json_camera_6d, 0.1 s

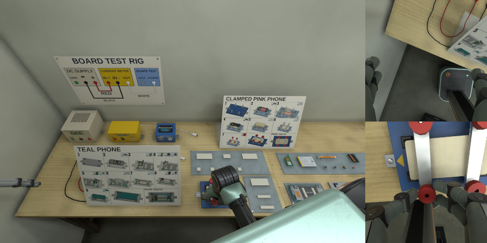R 136 339 731, 0 66 75, 100 2 -1, 22, tips 0 -20 145, 12 18 146, -12 20 146. L -524 212 509, -6 52 85, 94 -26 22, 126, tips 0 75 145, 12 -74 147, -12 -74 147. Base. Head -20 49. Camera 833, 0 -65 -76
{"right": {"position": [0.136, 0.339, 0.731], "rotation": [0.025, -0.754, 0.657, 1.000, 0.020, -0.014], "gripper": 0.022, "thumb": [0.000, -0.020, 0.145], "index": [0.012, 0.018, 0.146], "middle": [-0.012, 0.020, 0.146]}, "left": {"position": [-0.524, 0.212, 0.509], "rotation": [-0.335, -0.815, 0.473, 0.940, -0.257, 0.222], "gripper": 0.126, "thumb": [0.000, 0.075, 0.145], "index": [0.012, -0.074, 0.147], "middle": [-0.012, -0.074, 0.147]}, "base": [0.000, 0.000, 0.000], "head": [-0.347, 0.856]}

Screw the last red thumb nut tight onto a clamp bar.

{"right": {"position": [0.137, 0.340, 0.731], "rotation": [-0.471, -0.670, 0.574, 0.882, -0.356, 0.308], "gripper": 0.021, "thumb": [0.000, -0.019, 0.145], "index": [0.012, 0.018, 0.146], "middle": [-0.012, 0.020, 0.146]}, "left": {"position": [-0.524, 0.212, 0.509], "rotation": [-0.335, -0.815, 0.473, 0.940, -0.258, 0.222], "gripper": 0.126, "thumb": [0.000, 0.075, 0.145], "index": [0.012, -0.074, 0.147], "middle": [-0.012, -0.074, 0.147]}, "base": [0.000, 0.000, 0.000], "head": [-0.345, 0.857]}
